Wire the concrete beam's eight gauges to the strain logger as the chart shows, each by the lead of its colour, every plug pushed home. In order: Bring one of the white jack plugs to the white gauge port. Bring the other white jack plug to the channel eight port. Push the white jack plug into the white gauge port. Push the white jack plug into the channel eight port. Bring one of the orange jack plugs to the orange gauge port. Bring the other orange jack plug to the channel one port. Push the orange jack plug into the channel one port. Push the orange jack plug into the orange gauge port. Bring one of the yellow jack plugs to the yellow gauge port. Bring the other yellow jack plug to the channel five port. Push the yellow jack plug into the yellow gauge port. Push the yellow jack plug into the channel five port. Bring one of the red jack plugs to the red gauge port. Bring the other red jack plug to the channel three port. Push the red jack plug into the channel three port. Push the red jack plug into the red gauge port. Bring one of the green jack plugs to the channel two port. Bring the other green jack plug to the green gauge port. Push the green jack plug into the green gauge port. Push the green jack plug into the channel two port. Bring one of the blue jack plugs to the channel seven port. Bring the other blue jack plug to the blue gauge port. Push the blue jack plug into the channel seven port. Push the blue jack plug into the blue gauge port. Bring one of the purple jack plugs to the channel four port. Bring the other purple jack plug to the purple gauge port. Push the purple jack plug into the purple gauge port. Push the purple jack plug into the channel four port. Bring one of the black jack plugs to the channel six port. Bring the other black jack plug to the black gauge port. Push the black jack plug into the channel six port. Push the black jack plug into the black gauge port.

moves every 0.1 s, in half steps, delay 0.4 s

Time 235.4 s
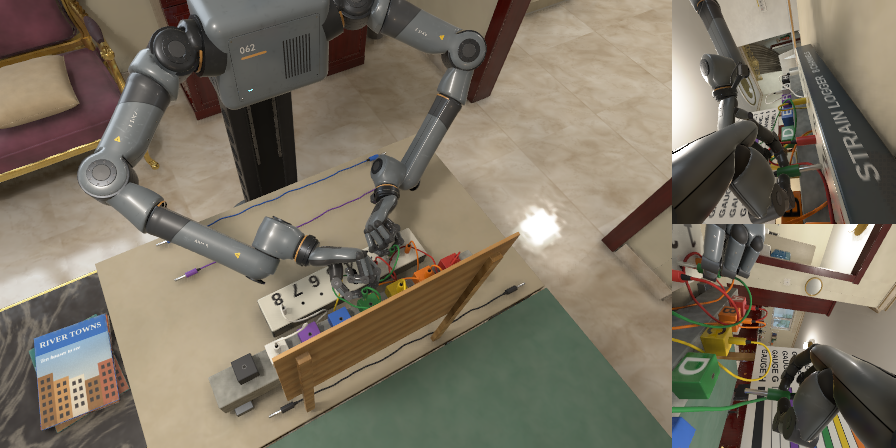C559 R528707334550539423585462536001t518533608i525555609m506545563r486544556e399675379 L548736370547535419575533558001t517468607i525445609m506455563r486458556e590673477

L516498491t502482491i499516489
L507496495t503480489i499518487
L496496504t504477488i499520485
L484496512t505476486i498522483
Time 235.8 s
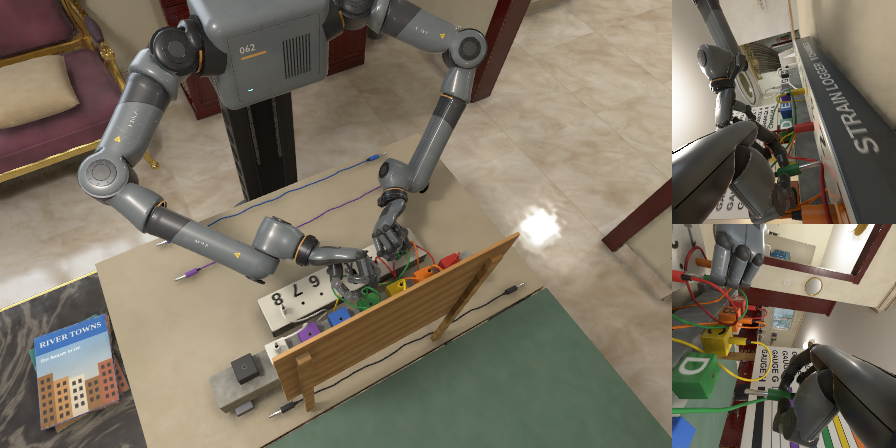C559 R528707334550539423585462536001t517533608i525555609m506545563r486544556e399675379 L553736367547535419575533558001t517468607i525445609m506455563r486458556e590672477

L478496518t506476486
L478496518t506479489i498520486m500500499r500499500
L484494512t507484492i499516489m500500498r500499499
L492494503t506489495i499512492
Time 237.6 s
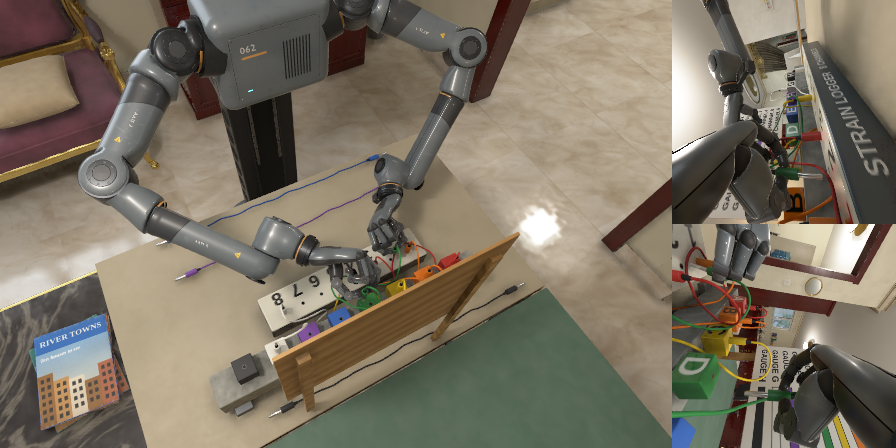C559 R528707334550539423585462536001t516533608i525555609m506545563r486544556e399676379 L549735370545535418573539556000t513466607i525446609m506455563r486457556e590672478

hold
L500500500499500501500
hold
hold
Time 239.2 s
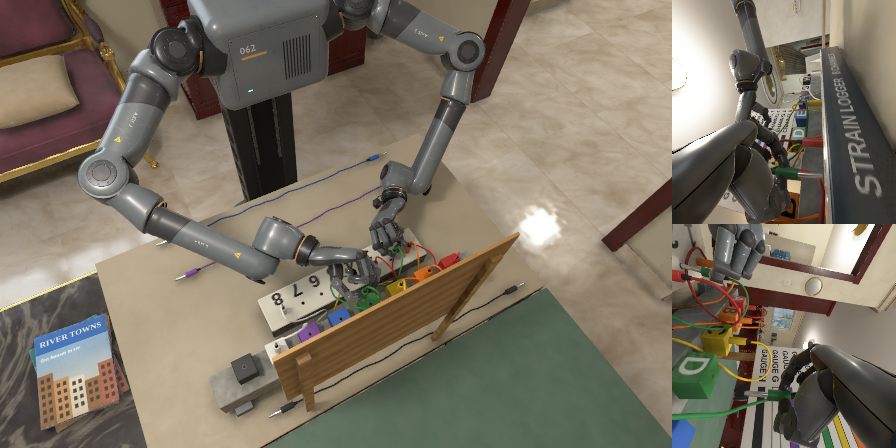C559 R529707333550539423585462536001t516533608i525555609m506545563r486544556e399676379 L549736370534534413570553548000t513466607i525446610m506455563r486457556e590674477

hold
L500500500500502500500
L500500500500504500500
L501502501500504500500
L501506501500504500500
L499510504500504500500
L496512507
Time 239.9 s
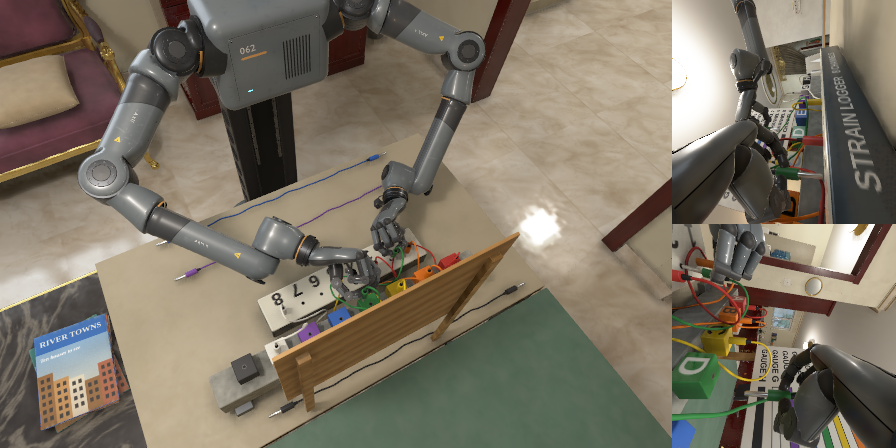C559 R528707333550539423585462536001t516533608i525555609m506545563r486544556e399676379 L549736370534534412571553547000t513466607i525446610m506455563r486457556e590673477

L496514507
L498514506
L497516503
L497520503t505486493i499513491m500500501
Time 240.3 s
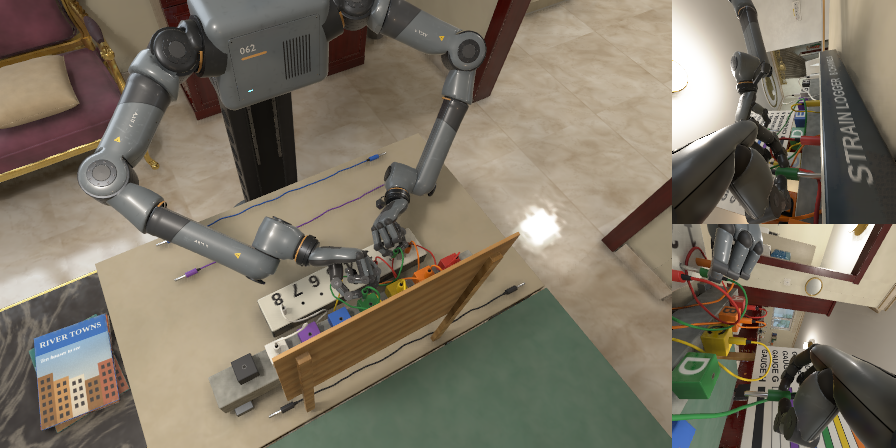C559 R529707333550539423585462536001t516533608i525555609m506545563r486544556e399676379 L549738370531534411572553545000t513466607i525446610m506455563r486457556e590674477

L499520501t506483492i499516489
L500514500t507481490i499517487
Lt508480489i499519485
Lt508478487i498521483
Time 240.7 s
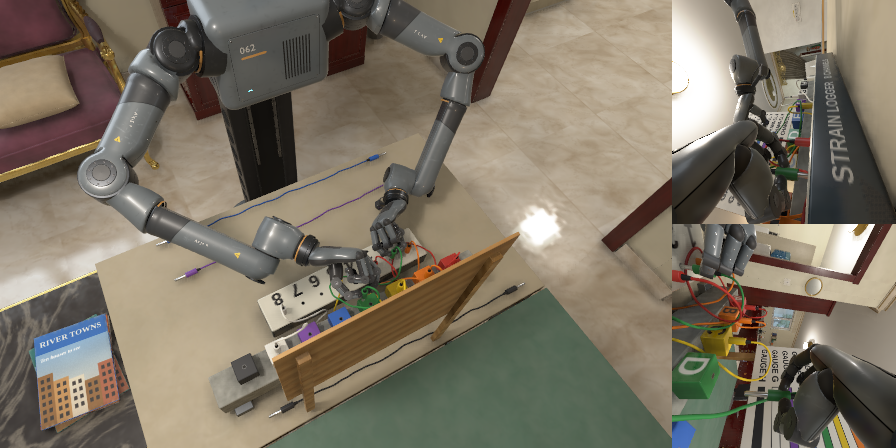C559 R528707334550539423585462536001t516533608i525555609m506545563r486544556e399676379 L549740371531534411572553545000t512466607i525446610m506455563r486457556e589675477

Lt509477487i498522482
hold
hold
R503498500 Lt507483491i498518487
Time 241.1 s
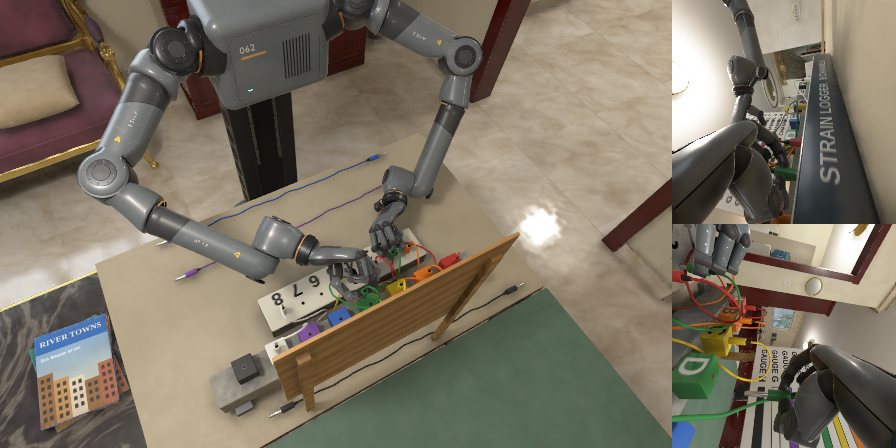C559 R528707334550539423585462536001t516533608i525555609m506545563r486544556e399676379 L548742371531534411572553545000t511465606i525446609m506455564r486457556e589676476

Lt502494497i499507496
R504496501 L501506501t500501500i500499500
R506496502 L501504501t500502500
R507498504 L501500501501500499500t501502500i500498500
R509500505 L500496500t501502500i500498500
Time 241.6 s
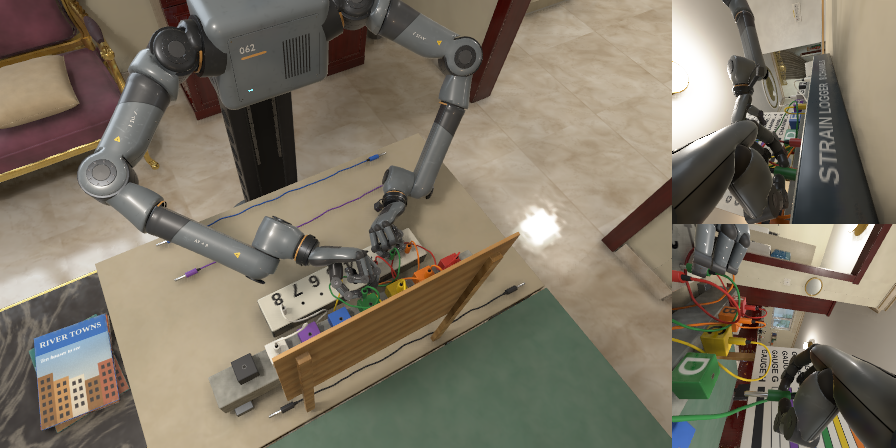C559 R528707334550539423585462536001t516533608i525555609m506545563r486544556e399676379 L548742371531534411572553545000t511464606i525446610m506455564r486457556e589676476

R509500505 L500492500504502496500t502506500i501493499m500501502r500501502
R509502505 L500488503505504491500t505507501i501492499m500501505r500502506
R509504505 L500486506508508488500t505505501i500495499m500500506r500503506
R509506505 L500482506512510487500t505503501i500499500m500500506r500502507
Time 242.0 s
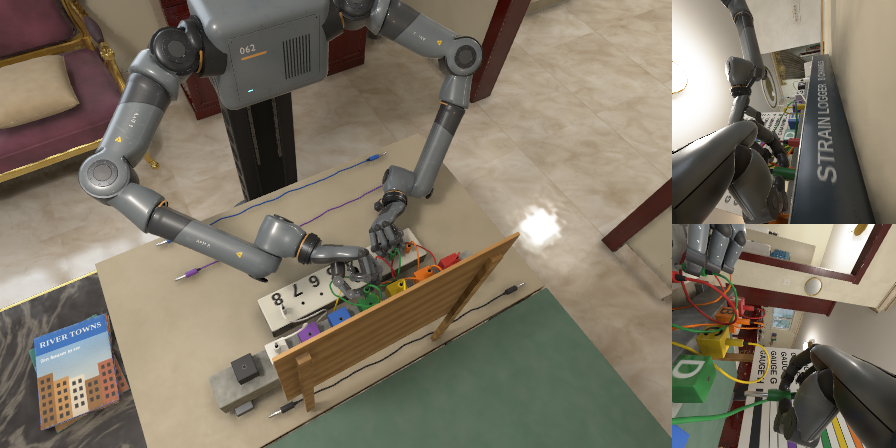C559 R530706334550539423585462536001t516533608i525555609m506545563r486544556e400675379 L548742371531534411572552546001t510466606i525443610m506455564r486457556e589676476

R509508505 L503478505513508485500t504501501m500500506r500501505e512454505
R507510504 L503472505513506485500t502504500i500497500m500501505
R506510502 L510460501512504487500t500501500r500500502
R503510503 L519450493509498490500
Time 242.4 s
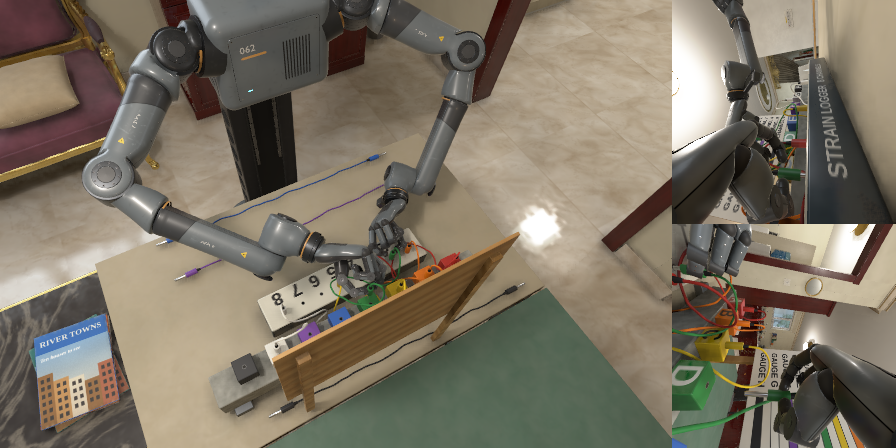C559 R532707335550539423585462536001t516533608i525555609m506545563r486544556e402676378 L548740372530537412577545545010t516472607i526436609m506456569r487459562e591670478

R503510503e506502500 L533442481505490491500t499499500
R503510503e506502500 L545434470502484494500
R504512501e506504500 L554434460503482497500
R501512501 L557440451501480499500
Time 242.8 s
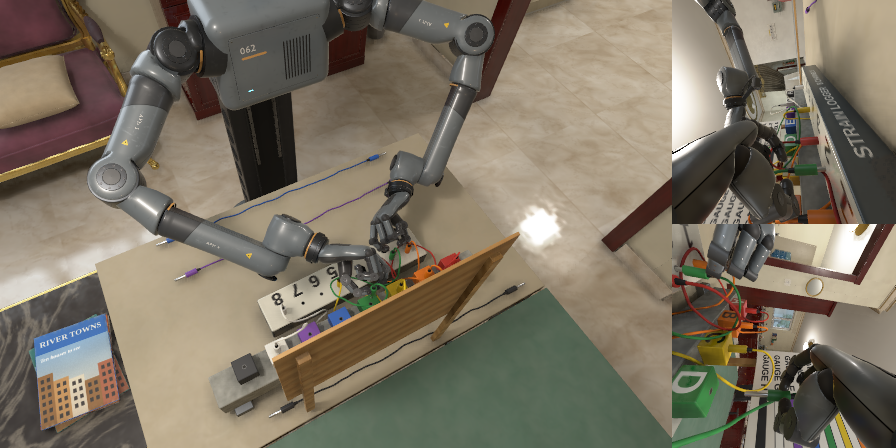C559 R533708336550539423585462536001t516533608i525555609m506545563r486544556e403677378 L549734373531541414583533545013t518475607i526434609m506456574r487460566e593663480

R500510500 L552452450501482499500
R500510500 L547462456500486497500e496484483
R500506500 L534474468499490499500
R500504500 L523486480500492500500
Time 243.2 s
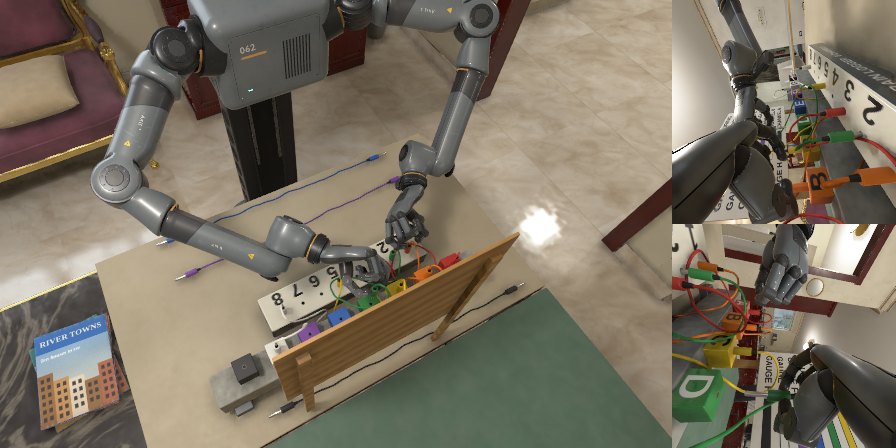C559 R534711337550539423585462536001t516533608i525555609m506545563r486544556e404678378 L561719365543542420578528556013t517474607i526433609m506457575r487460567e594655482

L512494492
L504498498
L500500500
hold
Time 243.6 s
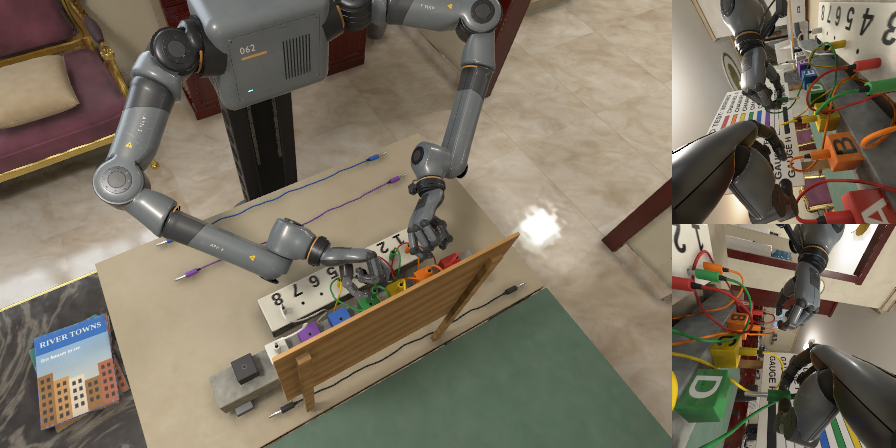C559 R534713336550539423585462536001t516533608i525555609m506545563r486544556e405679379 L570712357550542425572527564013t517474607i526433609m506457575r487460567e593653479

hold
R499504501497500500500
R500510503494500500500
R500514503493500502500
R499514501495500503500
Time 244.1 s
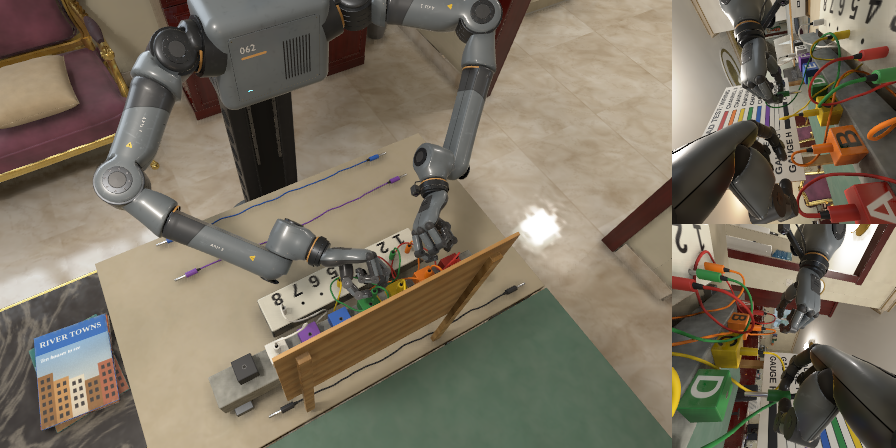C559 R534713336550539423585462536001t516533608i525555609m506545563r486544556e405679379 L571711356551542425572527565013t517474607i526433609m506457575r487460567e593653479

R499508501
hold
hold
R500502500499500501500
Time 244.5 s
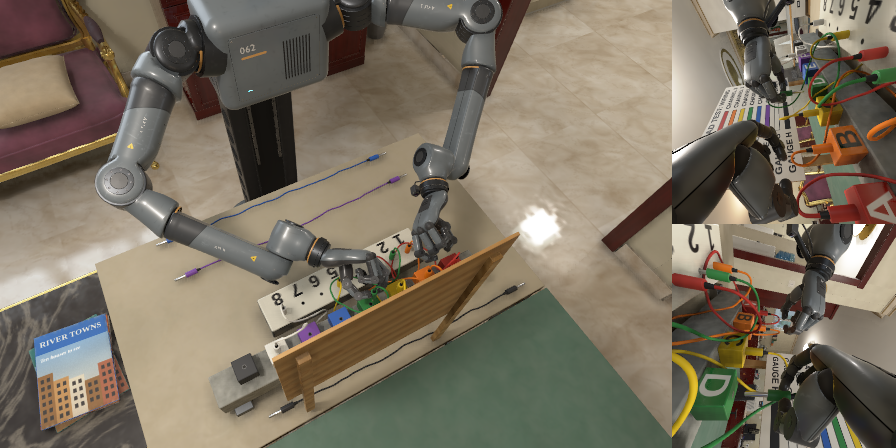C559 R534715337550536421585464537001t516533608i525555609m506545563r486544556e405680379 L571711356551542425572527565013t517474607i526433609m506457575r487460567e593653479

R500506500496500502500
R500508500
R499506499499500501500
hold
R500500500
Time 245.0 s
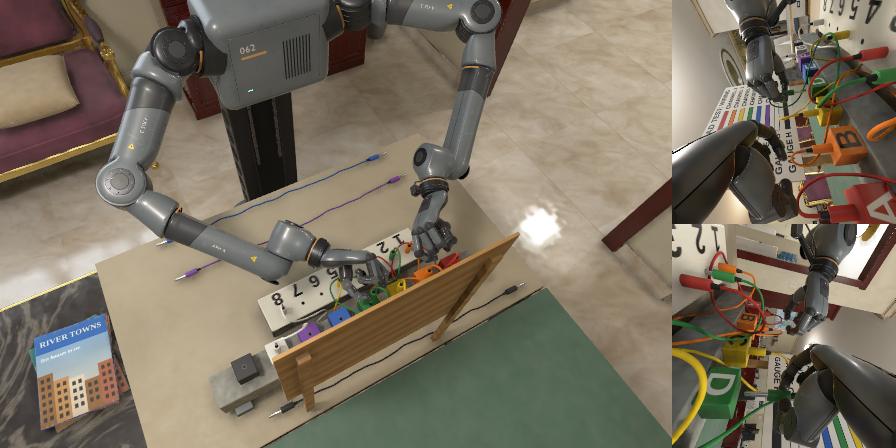C559 R534716337549536421586465538001t516533608i525555609m506545563r486544556e405681379 L571711356551542425572527564013t517474607i526433609m506457575r487460567e593653479

hold
hold
hold
hold
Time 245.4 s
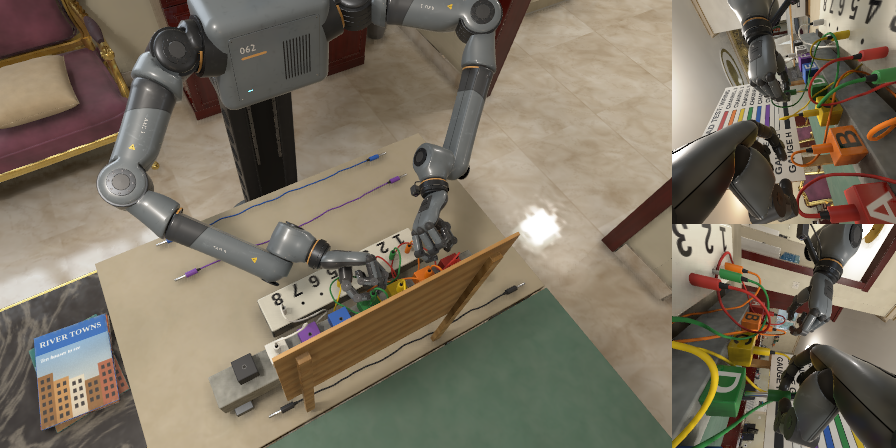C559 R534717337549535420586467538001t516533608i525555609m506545563r486544556e406681379 L571711356551542425572527565013t517474607i526433609m506457575r487460567e593653479

R499502501
R499506501501500499500
R500512500
R500514500
R500516500501500499500
R500516500503500497500
R500516500501500496500
R497518500501500496500t503513494i499488492
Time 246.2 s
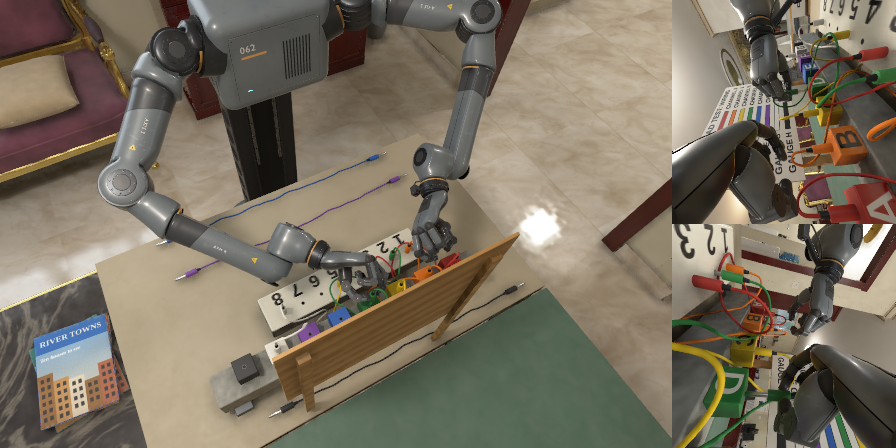C559 R534719337549535420586466538001t516533608i525555609m506545563r486544556e406682379 L571711356551542425572527565013t517474607i526433609m506457575r487460567e593653479

R499518499t504515493i499486490r500499500
R500514497501500499500t504517491i499484488
Rt505519490i499482487
R497508500501500501500t506521489i499480485
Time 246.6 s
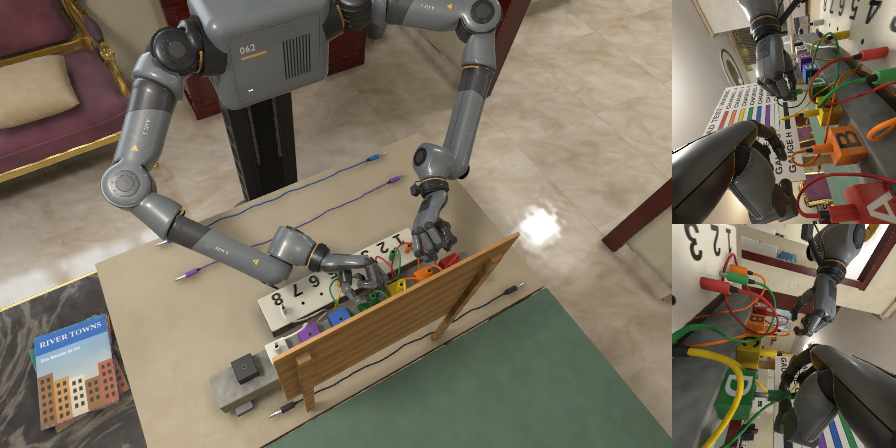C559 R534722337550534421585463538000t515533608i525555609m506545563r486544556e407683380 L571711357551542425572527564013t517474607i526433609m506457575r487460567e593653479

Rt506523487i498478483
Rt507523487
Rt505517491i498483488
Rt502506498i499493497
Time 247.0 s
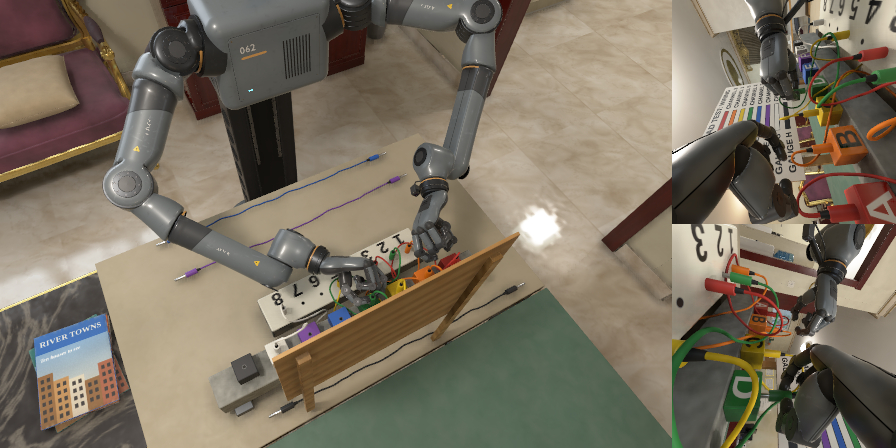C559 R534723337551534421584461537000t514534607i525555609m506545563r486543556e407683379 L571711357551542425572527564013t517474607i526433609m506457575r487460567e593653479

Rt500499500i500501500
R499506499t500498500
Rt501498500i500502500
Rt501498500i500502500
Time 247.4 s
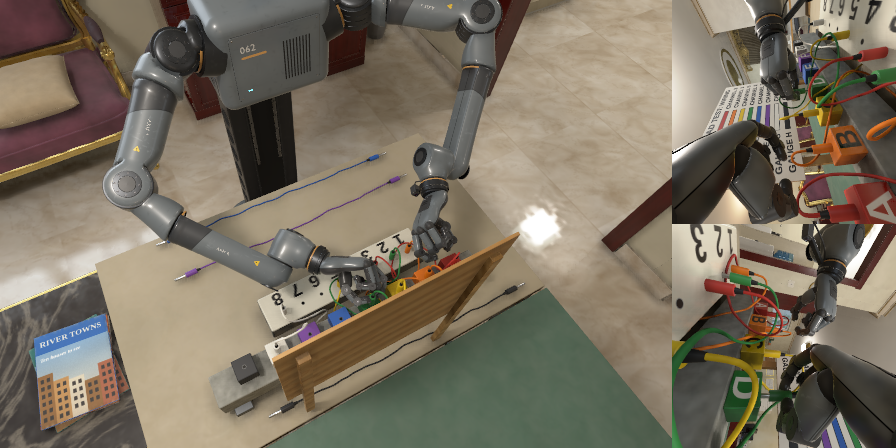C559 R534723337551535421584461537000t514535607i525556609m506545563r486543556e407683379 L571711357551542425572527564013t517474607i526433609m506457575r487460567e593653479

Rt501495500i500506500m500499502r500499502
Rt502495500i501506499m500499506r500499505
Rt502498500i500504499m500498507r500498506
Rt502501500i500501500m500499507r500498506
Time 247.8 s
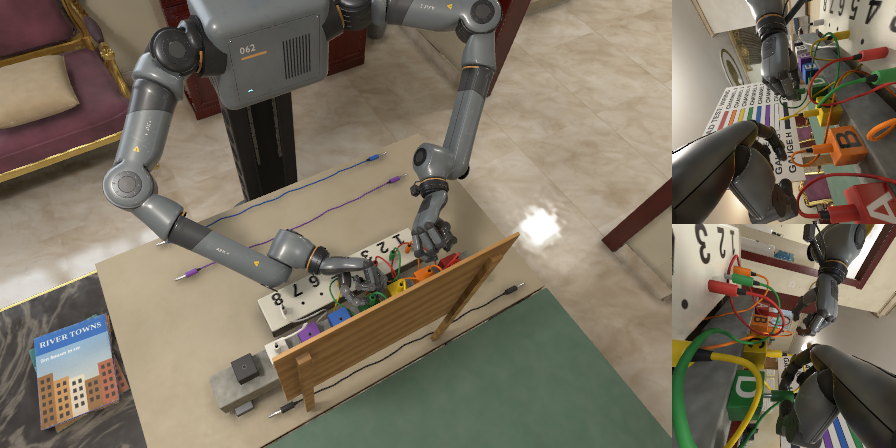C559 R534724337551535421584462537003t514532607i525558609m506545563r486543556e407683380 L571711356551542425572527564013t517474607i526433609m506457575r487460567e593653479

Rm500500506r500499505
R500498500r500500504
R500494500
R500490500500498503500m500500501
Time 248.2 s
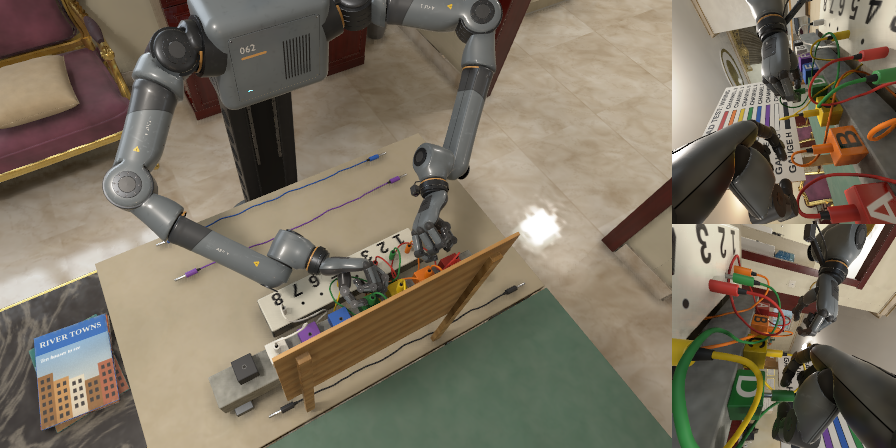C559 R534724337551535421585462537009t516528607i525564609m506543569r487541562e407683380 L571711356551542425572527564013t517474607i526433609m506457575r487460567e593653479

R500486500502496507500
R501480499502494513500
R503476497502494515500t501502501i500497500
R503482497501496511500t501504501i500495500
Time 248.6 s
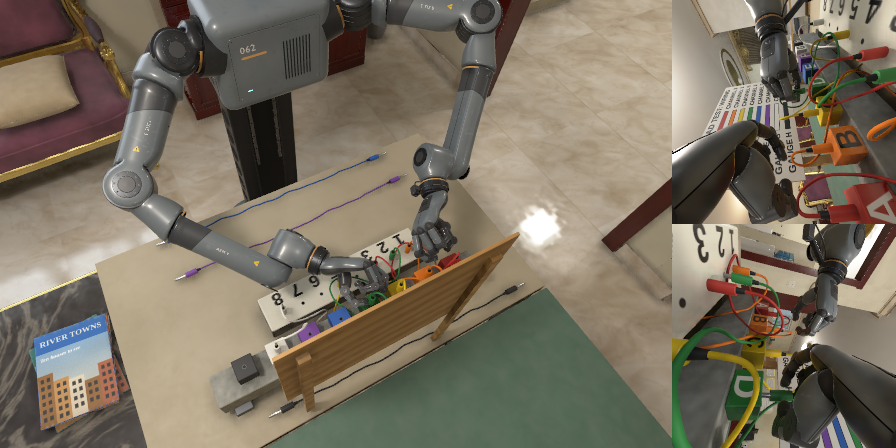C559 R534723337551536422585462538008t517529607i525563609m506544574r487540566e407682379 L571711356551542425572527564013t517474607i526433609m506457575r487460567e593653479

R500490497500498506500t500504500i499495500
Rt500503500i500495500
R500500500t500502500i500495500
Rt500503500i500495500
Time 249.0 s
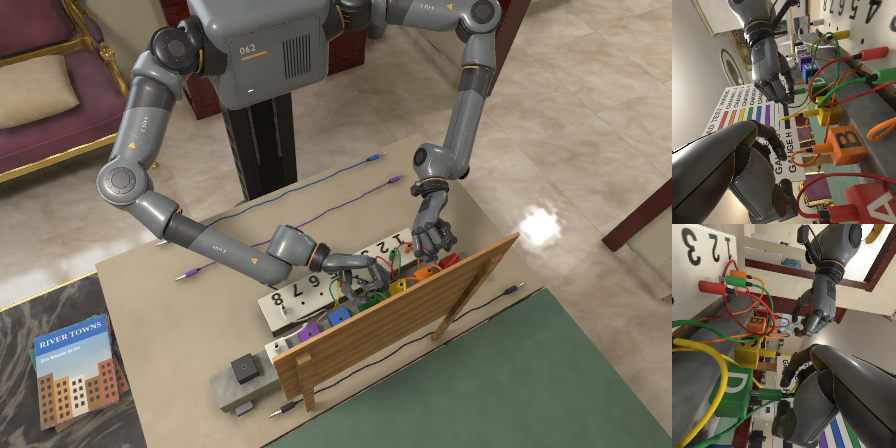C559 R534719336550541424586470541004t517531608i525561609m506543574r487540566e406678378 L571711356551542425572527565013t517474607i526433609m506457575r487460567e593653479

Rt500503500i500495500
R500504500t500504500i500498500
R500508500t501502498i500497498
R500514500t501505497i500494496m500500498r500500498
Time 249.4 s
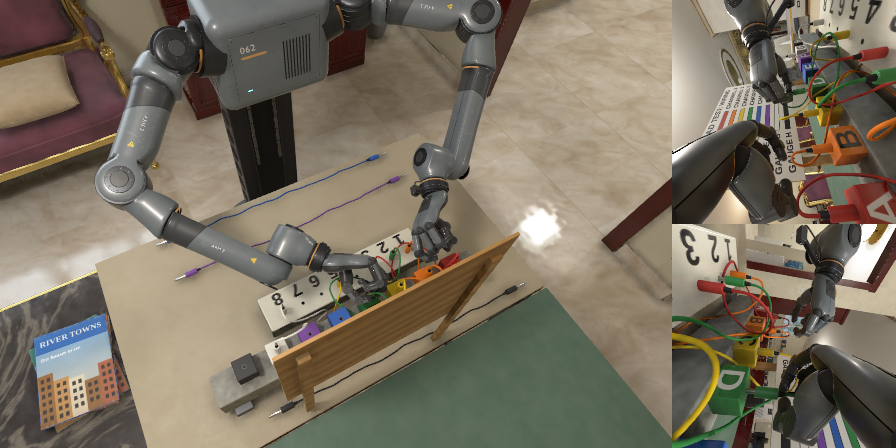C559 R534719336550542424586471541000t517535608i525555609m506543574r487540566e406678378 L571711356551542425572527565013t517474607i526433609m506457575r487460567e593653479

R500520500t501506496i499492495m500500497r500500497
R499526499m500500497
R497532497t502505498m500500497r500500497
R497534500m500500497r500500497
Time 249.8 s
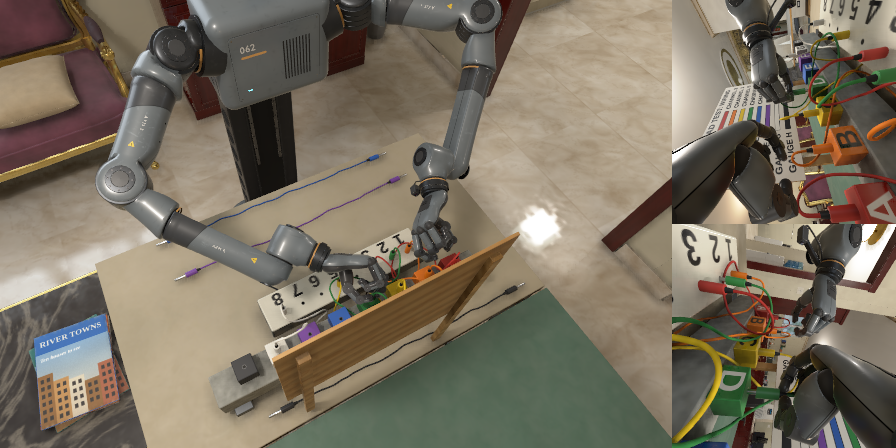C559 R535720336550541424586470541000t517536607i525554609m506543574r487540566e407678378 L571711357551542425572527564013t517474607i526433609m506457575r487460567e593653479

R497536500m500500497
Rm500500497r500500497
hold
Rm500500497r500501497
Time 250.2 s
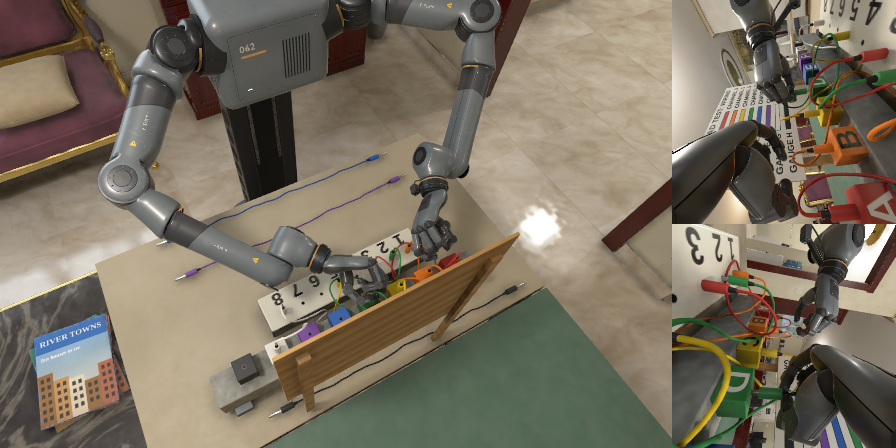C559 R535722336550541424586470541000t515537606i525553609m506544570r487540562e408678378 L571711357551542425572527564013t517474607i526433609m506457575r487460567e593653479

hold
hold
Rm500501498r500501499 L501502501504502498500
R499514499 L503502505510504498500
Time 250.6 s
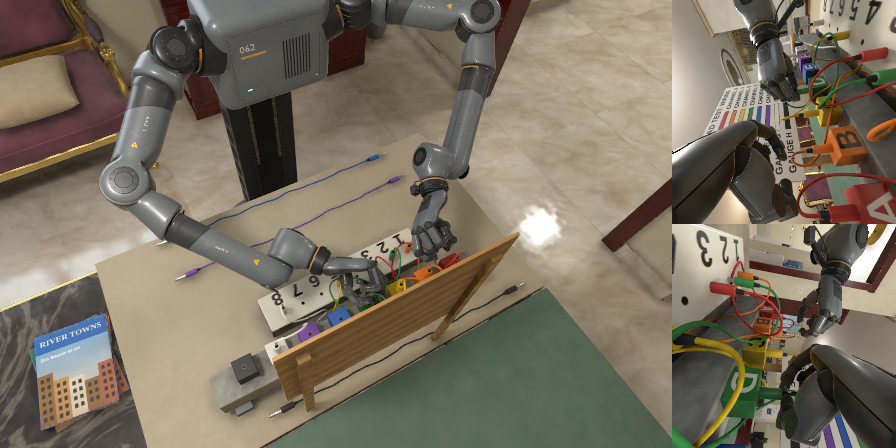C559 R535723336550541424586470541000t515537606i525553609m506544566r487541558e408678378 L571711357551542425572527564013t517474607i526433609m506457575r487460567e593653479

R497510500 L506502511515506498500
R497508500r500501499 L509502514521510494500
R499504499t502501500i500498498m500500502r500500502 L510502519528512495500
R499500499t502494502i501507499m500499507r500499505 L509502524532514497500
Rt501490502i501512500r500497507 L510504525532518497500
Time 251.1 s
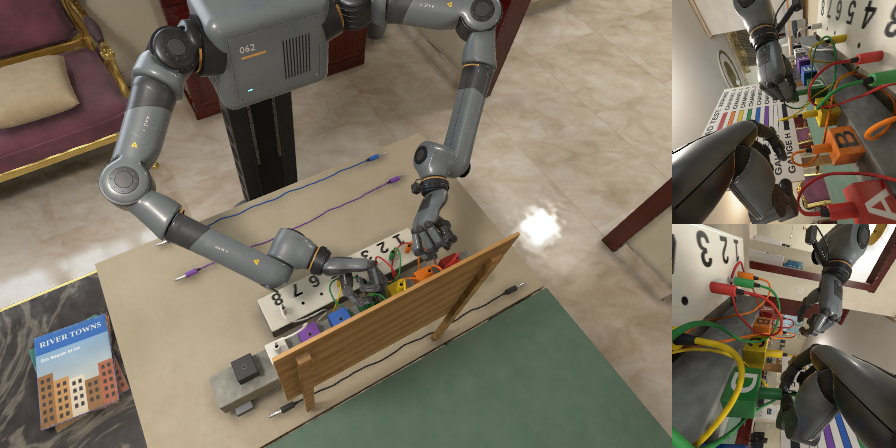C559 R535723336550541424586470541000t516537606i525553609m506545564r487542557e408678378 L571711358550545426573523564013t517474607i526433609m506457575r487460567e593650481

R500498500t500489502i501512500m500500506r500498507 L513508525532518497500
R501496501m500500506r500499505 L516512527531520501500
R499494501t500498499i500503500m500500504 L512512529530522505500
R496496504 L512520532526524507500
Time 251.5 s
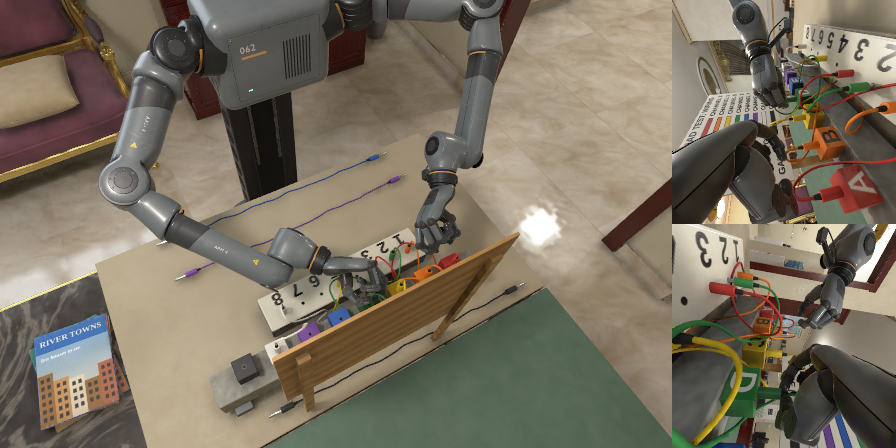C559 R534723336550542424586470541000t517534607i525557608m506544568r487541560e408678378 L573712363545558432580507559013t517474607i526433609m506457575r487460567e594648485

R495496509 L509522529520526510500
R491496513e487498502 L506526529515530513500
R490490518499500499500e483498504 L507528528509530516500
R487486526496500496500e479506508 L506532524503530518500
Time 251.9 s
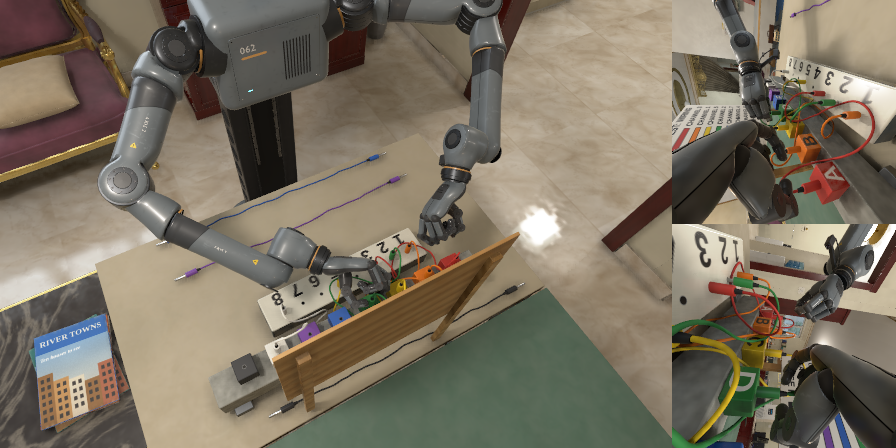C559 R534722336550542424586471541013t517526608i526567609m506544574r487540566e407678378 L575715368536572440587496548013t517474607i526433609m506457575r487460567e594652489

R485486535494500495500 L503534518497530519500
R485482541490502491500 L498534511493530517500
R490480547488502487500 L496534504488530516500
R495486551488502487500 L491538498485526514500
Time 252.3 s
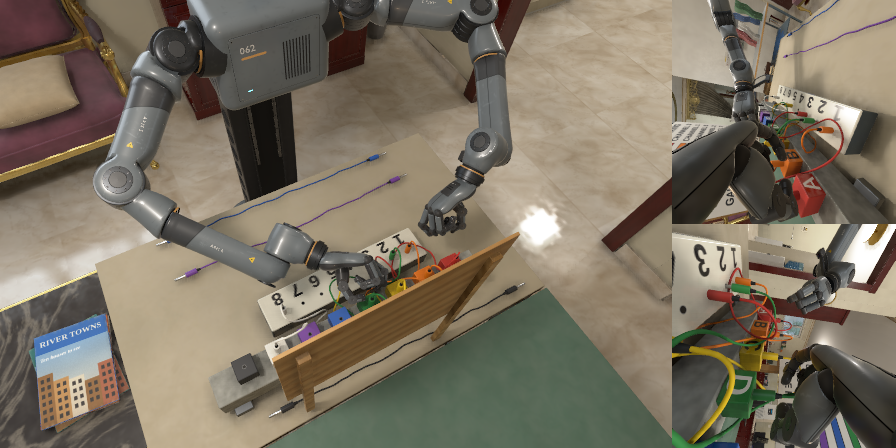C559 R532720340550541424586470541012t517526607i526567609m506544575r487540566e403679379 L576721376513581443597502525013t517474607i526433609m506457575r487460567e594662490

R500490554488502489500 L488542492485522514500
R506494556490504491500 L487546488489516509500
R512500559492504491500 L487550488493510505500
R515506559494502492500 L491550492496506502500
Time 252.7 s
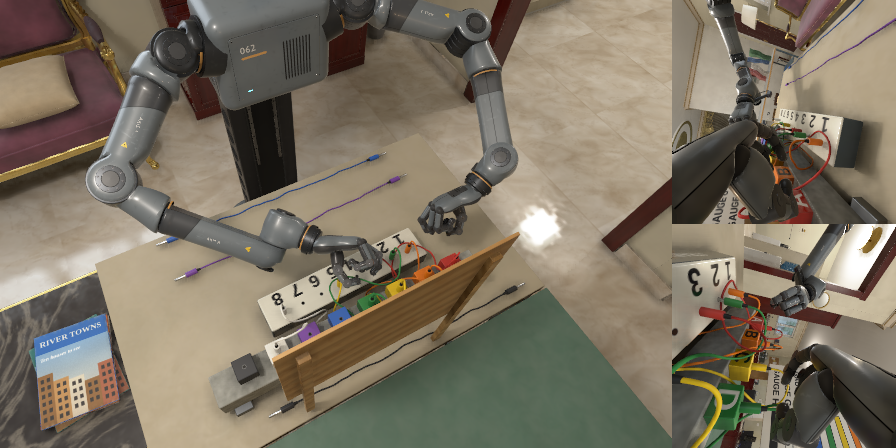C559 R530716347552533421585467542012t517526607i526567609m506544575r487540566e399681381 L575727378491578438599514504013t517474607i526433609m506457575r487460567e593670488

R519510557496502496500e522528509 L497544495
R523514555499504499500e527530508 L500536497500500500500
R526518552501504501500 L504528501
R527524548504504504500 L510522506
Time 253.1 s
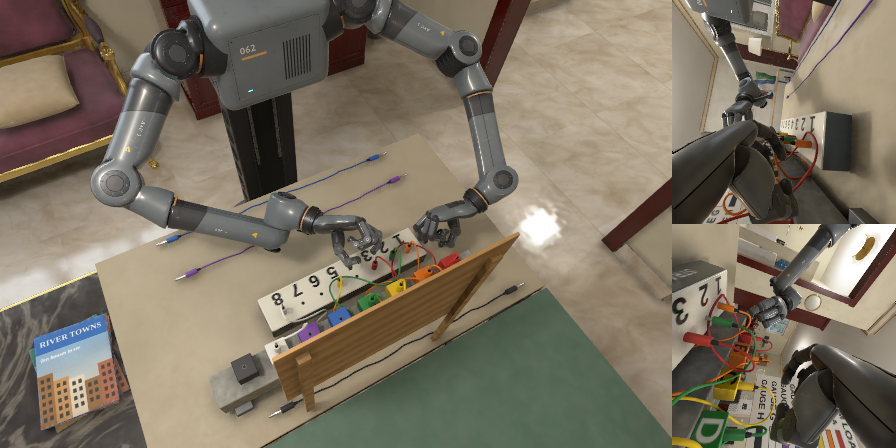C559 R531714360552523418583463542012t517526607i526567609m506544575r487540566e399687384 L572737375477571434597522490013t517474607i526433609m506457575r487460567e589680481

R528528544506504505500 L516514509
R531534538509502508500 L518508513
R530536529512502511500 L519504514
R529540518513504512500 L522502514
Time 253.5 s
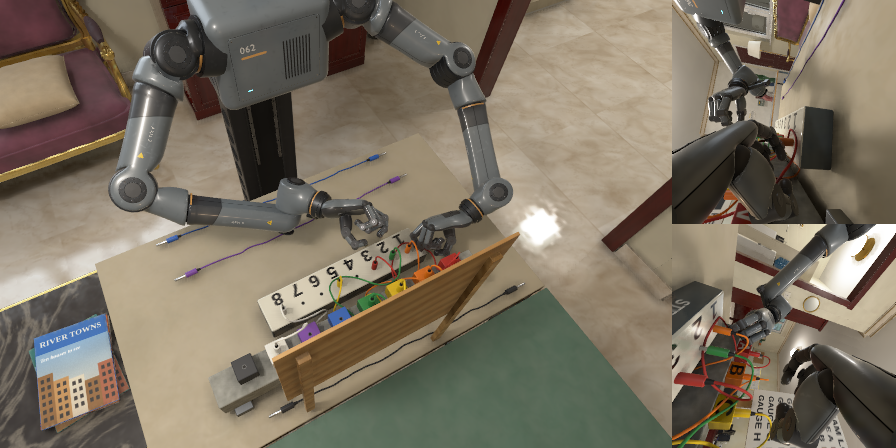C559 R535717371550521416583463541012t517526607i526567609m506544575r487540566e405694386 L572746374476571433597522488013t517474607i526433609m506457575r487460567e586684478

R527540508512504511500e534512504 L522502514
R523538501512502511500 L519502514
R517534496510500509500 L516502512
R511524494506500505500 L512500508
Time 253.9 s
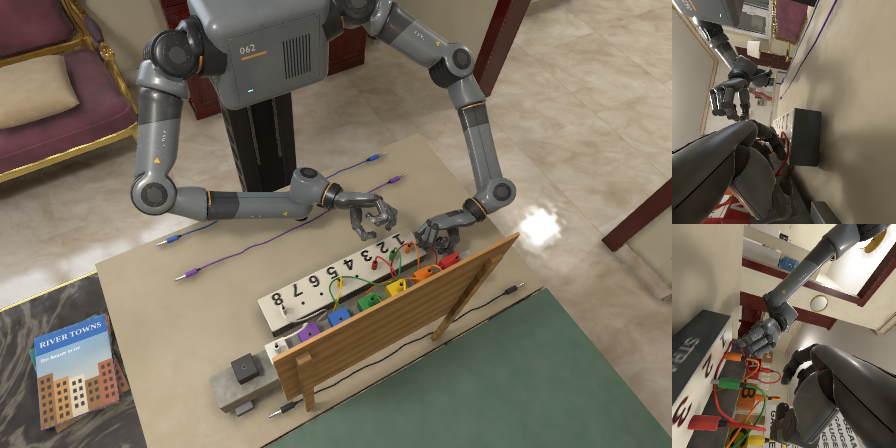C559 R542724380547530417586465537012t517526607i526567609m506544575r487540566e412700389 L576748377476571433597522489013t517474607i526433609m506457575r487460567e586685479

R505514494503500503500 L506500505
R503508497
L501500501
hold
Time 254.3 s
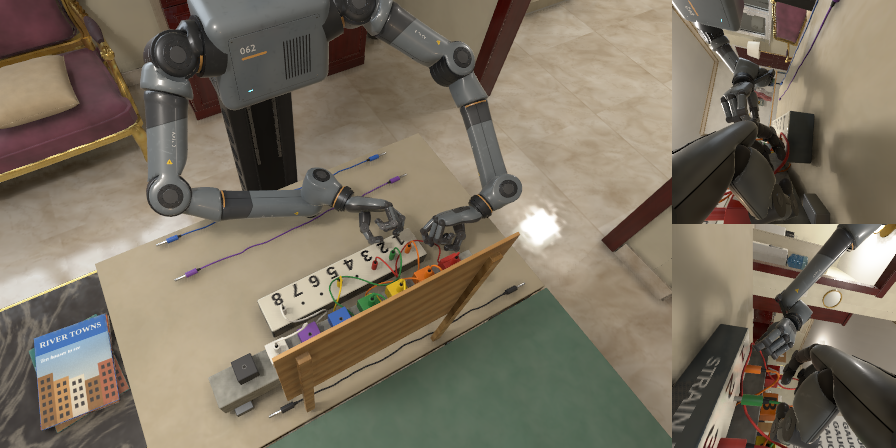C559 R547734380543541419590470532012t517526607i526567609m506544575r487540566e419703390 L580748380476571433597522489013t517474607i526433609m506457575r487460567e586685480

hold
Rt500502500i500498500
Rt500501500i500499500
Rt501503499i500497499m500500498r500501499
